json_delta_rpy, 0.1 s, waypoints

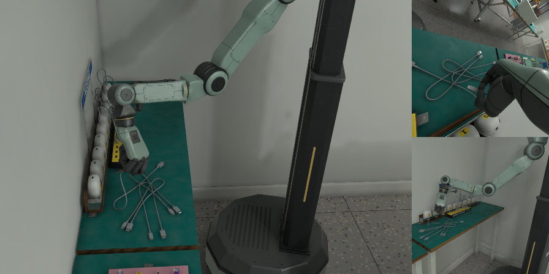R 513 487 94, 35 7 -94, -80 55 -25, 0, tips 22 46 129, 25 63 131, 8 54 76, -13 52 68. Base. Camera 91 1732 1114, 11 -82 -56, -99 -16 4

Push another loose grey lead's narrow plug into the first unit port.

{"arm": {"position": {"x": 46.3, "y": 27.5, "z": 30.0}, "rotation": {"roll": 15.5, "pitch": -9.8, "yaw": -9.6}, "thumb": {"thumb_x": 1.1, "thumb_y": 8.5, "thumb_z": -5.0}, "index": {"index_x": 1.2, "index_y": -8.5, "index_z": -5.0}, "middle": {"middle_x": 0.0, "middle_y": -0.9, "middle_z": 0.8}, "ring": {"ring_x": 0.0, "ring_y": -0.4, "ring_z": 0.3}}, "base": {"forward": 0.1, "left": 0.0, "turn_left": 0.0}}
